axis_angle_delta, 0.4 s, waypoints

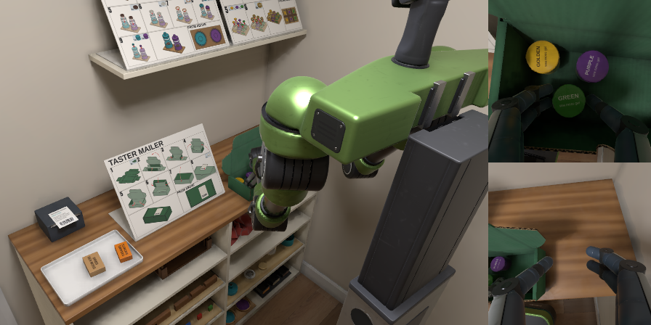R 692 -382 1013, 57 10 -82, 18 -98 0, 49, tips 0 -34 146, 12 33 147, -12 33 146. L 620 -145 888, 34 7 -94, 19 -98 0, 49, tips 0 33 145, 12 -33 146, -12 -33 146. Base. Camera -342 670 1845, 65 -51 -56, -58 -81 6

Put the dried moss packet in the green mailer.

right rotation: -0.99 0.15 0.01 0.1; gripper: 5.0; index: 0.0 0.0 0.0; middle: 0.0 0.0 0.0
left position: -0.1 0.1 0.0; gripper: 5.1; thumb: 0.0 0.1 0.1; index: 0.0 -0.1 0.0; middle: 0.0 -0.1 0.0
base: 0.0 0.0 0.0
